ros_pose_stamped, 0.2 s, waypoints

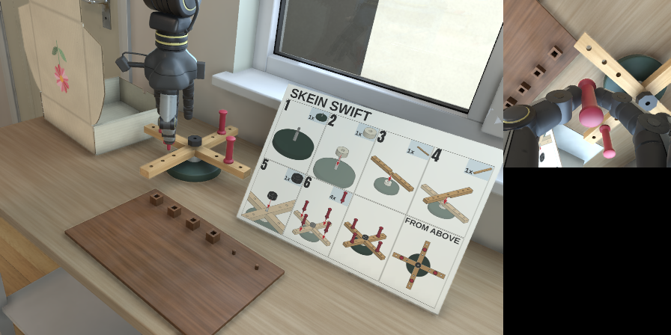R 636 158 152, 1 1 -100, 50 87 1, 8, tips 0 -16 175, 30 105 172, 0 15 178, -30 98 175. Camera 295 -597 560, 52 69 -50, 83 -54 11
pose: {position: {x: 0.6361, y: 0.1579, z: 0.1518}, orientation: {x: 0.260, y: 0.966, z: 0.007, w: 0.002}}
gripper: {position: 0.0080}
thumb: {thumb_x: 0.0000, thumb_y: -0.0160, thumb_z: 0.1747}
index: {index_x: 0.0303, index_y: 0.1046, index_z: 0.1723}
middle: {middle_x: 0.0000, middle_y: 0.0153, middle_z: 0.1777}
ring: {ring_x: -0.0303, ring_y: 0.0977, ring_z: 0.1751}

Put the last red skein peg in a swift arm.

pose: {position: {x: 0.6381, y: 0.1920, z: 0.1234}, orientation: {x: 0.222, y: 0.975, z: 0.011, w: 0.002}}
gripper: {position: 0.0000}
thumb: {thumb_x: 0.0000, thumb_y: 0.0093, thumb_z: 0.1609}
index: {index_x: 0.0303, index_y: 0.0953, index_z: 0.1764}
middle: {middle_x: 0.0000, middle_y: -0.0267, middle_z: 0.1528}
ring: {ring_x: -0.0303, ring_y: 0.0953, ring_z: 0.1763}
